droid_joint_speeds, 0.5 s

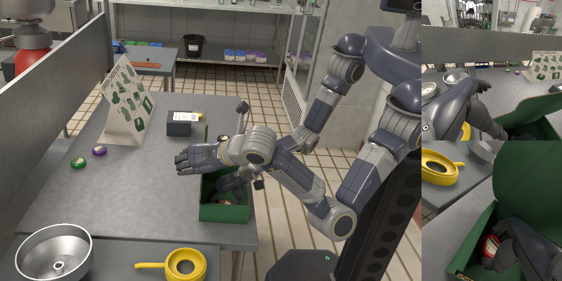R joints -30 29 -18 73 -20 -76 52, 502 79 21, 0 0 -100, 100 -5 0, 52, tips 15 13 125, 21 80 125, 4 81 125, -12 75 122, -27 77 109. L joints 33 52 -22 84 57 -88 24, 596 196 296, 1 -67 -75, -100 -1 0, 96, tips 15 12 123, 21 -106 124, 4 -106 125, -12 -107 121, -28 -104 102. Torso joints 609. Base. Camera 628 972 840, -6 -85 -53, -100 3 6

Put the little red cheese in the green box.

[0.00, 0.00, 0.00, 0.00, 0.00, 0.00, 0.00, 0.36, -0.001, -0.029, 0.001, 0.000, 0.021, 0.002, 0.000, 0.017, 0.000, 0.000, 0.012, 0.000, 0.000, 0.011, 0.000, 0.00, 0.00, 0.00, 0.00, 0.00, 0.00, 0.00, 0.00, 0.000, 0.000, 0.000, 0.000, 0.000, 0.000, 0.000, 0.000, 0.000, 0.000, 0.000, 0.000, 0.000, 0.000, 0.000, 0.000, 0.000, 0.000, 0.000]
